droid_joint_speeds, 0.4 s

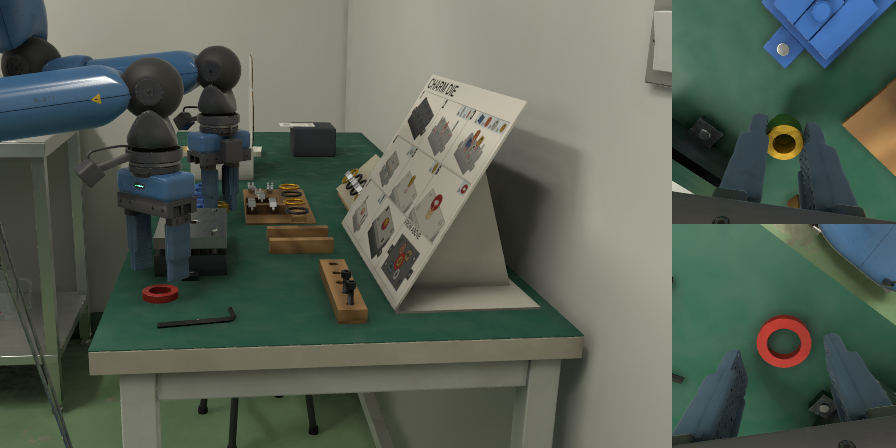R joints -1 -8 107 0 -98 -45, 386 -211 44, 1 0 -100, -71 70 -1, 60. L joints -15 5 93 0 -98 -40, 457 113 46, 1 1 -100, 83 56 1, 26. Torso joints 807. Base. Camera 489 -1188 361, 12 96 -26, 99 -12 2

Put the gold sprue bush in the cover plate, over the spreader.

[0.00, 0.00, 0.00, 0.00, 0.00, 0.00, 0.37, -0.19, 0.05, 0.33, -0.01, -0.38, 0.85, 0.99, 0.000, 0.000, 0.000, 0.000]
